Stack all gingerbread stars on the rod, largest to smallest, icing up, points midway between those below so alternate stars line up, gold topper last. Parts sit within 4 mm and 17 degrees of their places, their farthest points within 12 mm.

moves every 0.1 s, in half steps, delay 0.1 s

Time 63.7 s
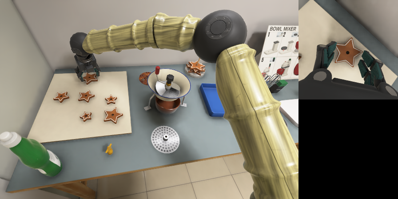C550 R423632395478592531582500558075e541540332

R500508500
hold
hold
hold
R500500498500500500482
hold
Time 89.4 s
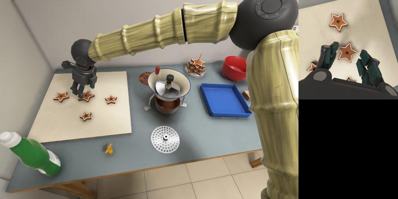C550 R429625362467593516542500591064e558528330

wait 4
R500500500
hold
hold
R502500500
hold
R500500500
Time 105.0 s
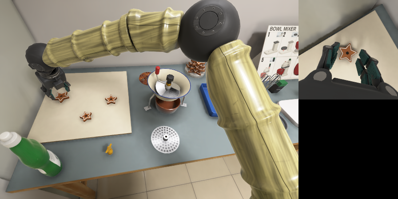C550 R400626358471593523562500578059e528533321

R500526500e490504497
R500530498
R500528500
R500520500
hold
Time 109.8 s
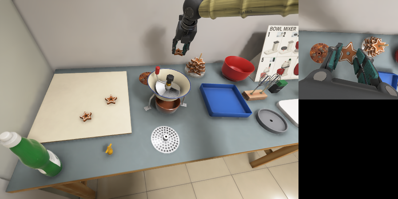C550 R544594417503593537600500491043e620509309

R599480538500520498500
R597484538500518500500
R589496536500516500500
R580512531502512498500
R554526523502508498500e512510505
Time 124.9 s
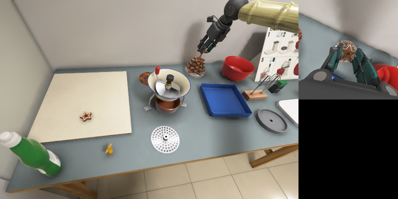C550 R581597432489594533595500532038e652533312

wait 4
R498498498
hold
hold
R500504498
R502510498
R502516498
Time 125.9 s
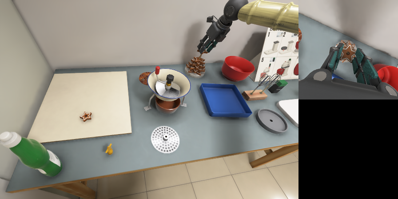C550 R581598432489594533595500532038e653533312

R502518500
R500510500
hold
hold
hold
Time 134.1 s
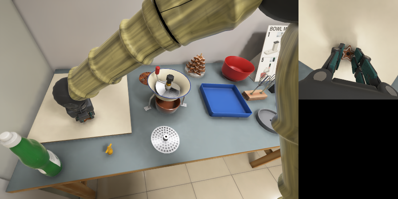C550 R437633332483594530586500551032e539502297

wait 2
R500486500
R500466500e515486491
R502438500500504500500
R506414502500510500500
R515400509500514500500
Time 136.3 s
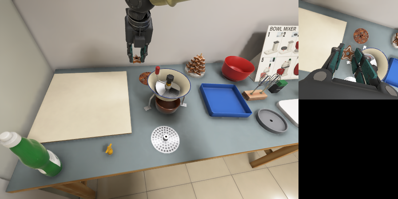C550 R492578370495594534599500513032e595491293

R593496564500514498500
R593496564500514500500
R593494564500514500500
R593494562500514498500e538512503
R591494562502514498500
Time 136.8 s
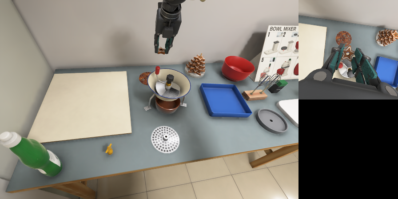C550 R517577388499594534600501500032e610495296

R589494564502514498500
R591494564500514498500
R593494564500514498500
R593494564502514500500
R591496562502516500500
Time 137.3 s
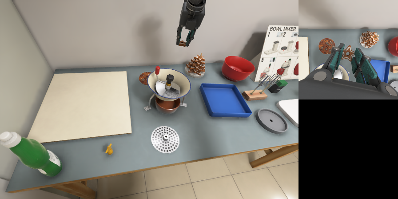C550 R545575408505594534599500486032e622502300

R591502562500516498500e517518515
R591510564500514498500e515520517
R587524562502512498500
R582538555502512498500
R566556546
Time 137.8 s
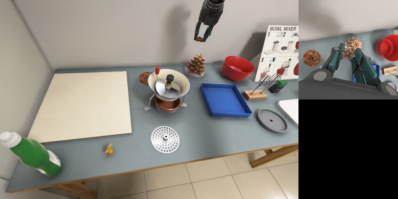C550 R568578424509594533597500474032e626507304

R545568534
R526566520
R513554507
R502536500
R498520500
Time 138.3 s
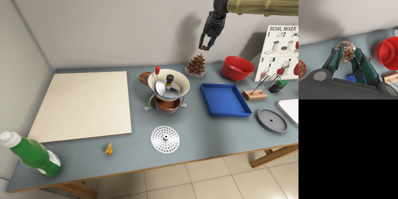C550 R580594433510594533596500471032e631515310

R498508498
hold
hold
hold
R498500500
hold
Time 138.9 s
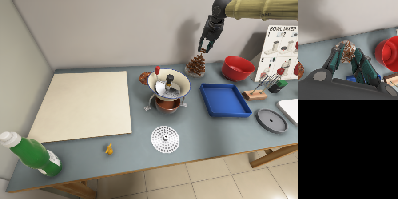C550 R580597433510594533596500471032e631515311

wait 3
R498498498
hold
R498498498
hold
hold
R500502498
R502506496
R502510496
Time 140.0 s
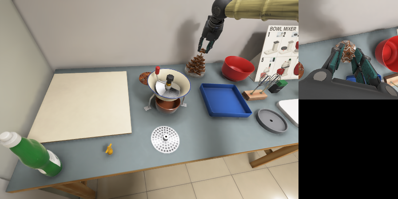C550 R580598432511594533596500471032e631515311

R500514498
R498514498
R498512498
R500506498
hold
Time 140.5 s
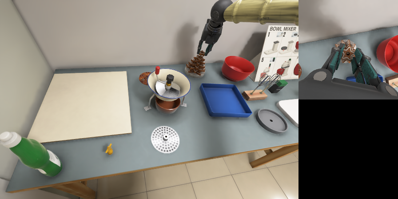C550 R580601432510594533596500471032e631516311

hold
hold
R498506500e494498501
R498512500e494500503
R498518500e498502504
R500518498
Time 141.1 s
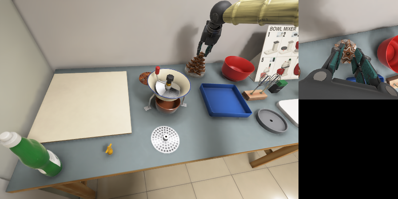C550 R580603432511594533596500471032e631516311

R500516498
R498510498
R498504500
hold
hold
hold
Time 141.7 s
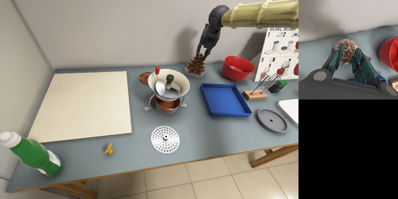C550 R580607432510594533596500471032e631517312

R498502498
hold
hold
R500504500
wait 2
R500500500500500500512
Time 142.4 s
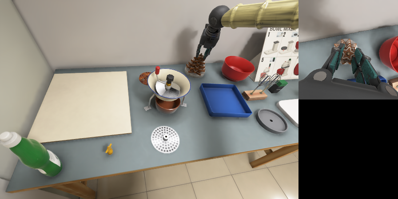C550 R580607432510594534596500471032e631517312

hold
R498498500
hold
hold
hold
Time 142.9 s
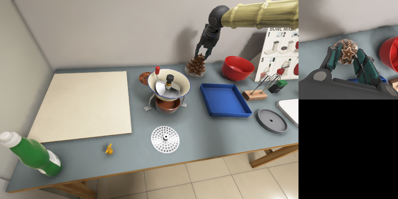C550 R580607432510594533596500471044e631517312

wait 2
R500484498
R498468498500500500496
R493440491
R485420483
R471412463
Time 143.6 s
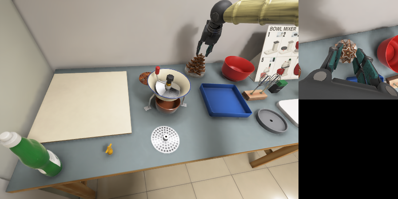C550 R580600432510594533596500471040e631515310

R456416446498498500500
R443434433
R434452424e482456456
R430468420e478456456
R429478416e479462458
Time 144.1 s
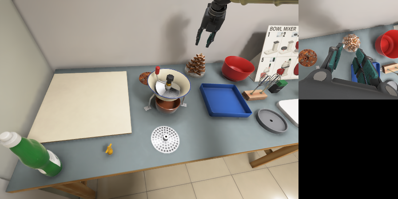C550 R568581417510594533596500472040e629505300

R427488414e481466460
R427494414498498502500e479468464
R427494414
R427494414
R425494413
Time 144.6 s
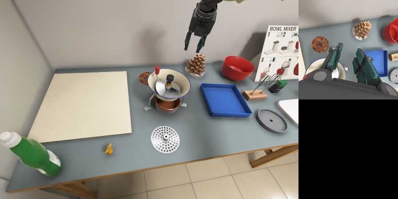C550 R549577393510594533596500473040e623495288

R425496413
R427496414498498502500
R427494414
R427496416e488496497
R425498415498498500500e512518529
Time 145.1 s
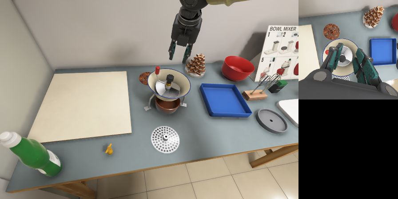C550 R529576369509594533596500473040e614487279

R429498416e518528548
R429496416e509532555
R425496413e499532560
R425498413498498502500e489534563
R427500416e475530560
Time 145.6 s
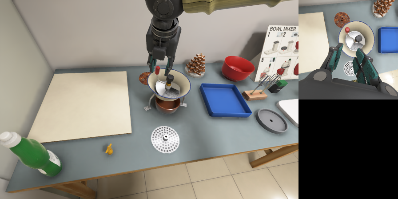C550 R509574346509594533597500474040e615493289

R429504416e455510532
R427512416
R425518413
R427530416498498502500
R432542422
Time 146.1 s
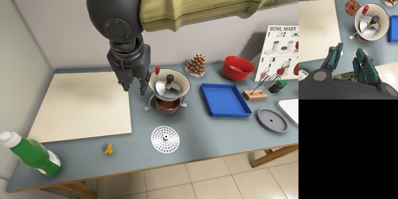C550 R490576322509594533597500475040e602492294

R438556429
R443568435
R453584444
R461594457
R474594472e432514516
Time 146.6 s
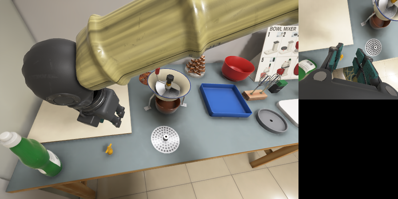C550 R475593303508594533597500476040e579489290

R484588481
R491576489
R497558494
R498538498
R500522500
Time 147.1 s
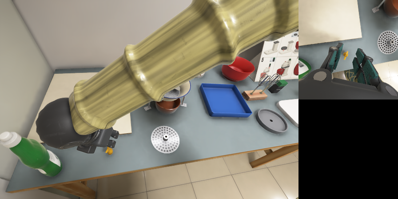C550 R470615298508594532597500476040e564492293

R500510500
hold
hold
R500500500
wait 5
R502500500
hold
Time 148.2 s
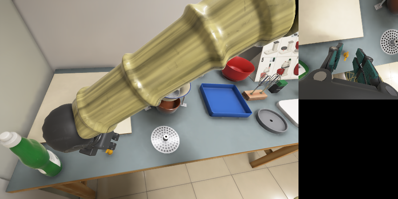C550 R470618298508594532597500476040e562493294

hold
hold
R500510500500498500500
R500524500500494500500
R500540502498492500500
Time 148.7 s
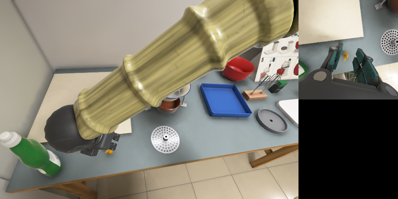C550 R471619298507594532597500477040e562493294

R502552502500492500500
R502556502
R500550500500498500500
R498536500
R500524500
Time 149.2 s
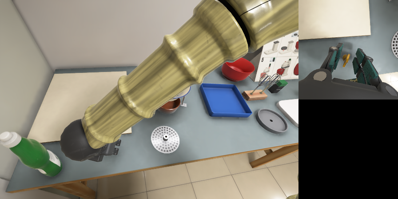C550 R471633299506595532598500482040e555496297

hold
R500502498
hold
hold
R500500500500500500478
hold
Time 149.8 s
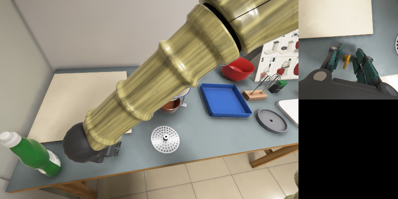C550 R471635299506595532598500482040e553497298

hold
hold
hold
hold
R500486500
R500468500
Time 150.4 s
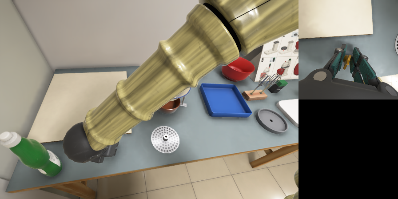C550 R471635299506595532598500482021e553497298

R502440500500496500500
R504416502500492500500
R507398511500492500500
R513392515500490500500
R520394524500490498500
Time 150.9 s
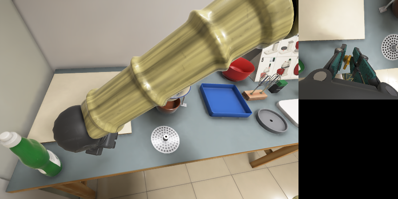C550 R472614300504595532599500487021e572492296

R527398534500490498500
R536408545500490500500
R543416556500490500500
R553428565500490498500e593522520
R558438571500488498500e592528522
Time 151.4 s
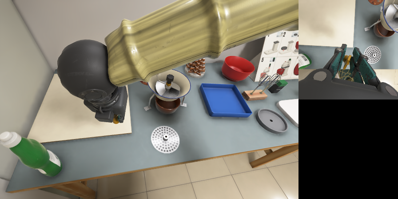C550 R481588312501595532600500497021e597494298

R562452579500490500500
R565464582502490500500
R567478584502490498500
R569486586500490498500
R569494588500490498500
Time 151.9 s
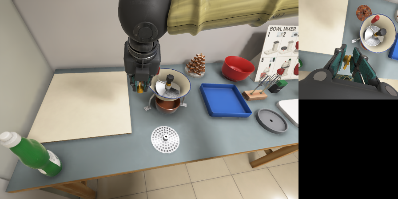C550 R497578332498595532600500507021e617502302

R571500586502490500500
R569506586502490500500
R569510586502490498500e562554521
R567514588502490498500
R569514588500490500500
